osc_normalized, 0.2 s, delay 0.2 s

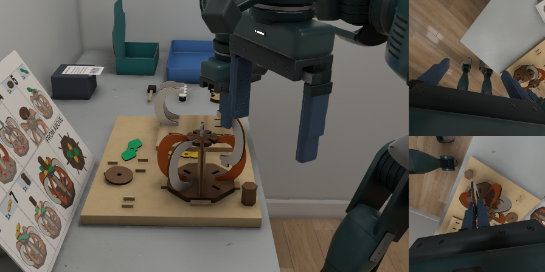R 361 -217 189, 0 0 -100, 98 21 -1, 5. L 512 94 338, 0 0 -100, 0 -100 0, 110. Base. Camera 820 475 563, -45 -77 -44, -87 50 2

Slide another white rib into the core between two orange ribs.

[0.008, -0.015, -0.052, -0.001, 0.000, 0.005, 0.99, 0.000, 0.000, 0.000, 0.000, 0.000, 0.000, -1.00, 0.000, 0.000, 0.000]
